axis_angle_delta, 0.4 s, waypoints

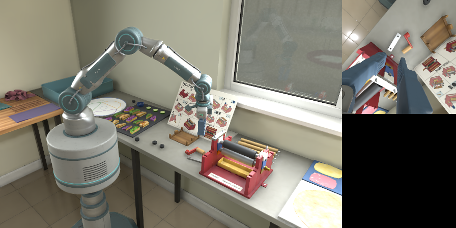R -334 -510 191, 10 -11 -99, 72 -68 15, 32. Base. Camera -1252 244 838, 77 -48 -43, -53 -85 0

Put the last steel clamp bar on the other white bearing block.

position: 1.7 1.1 -14.7; rotation: -0.04 -0.09 -0.99 15.9
base: 0.0 0.0 0.0
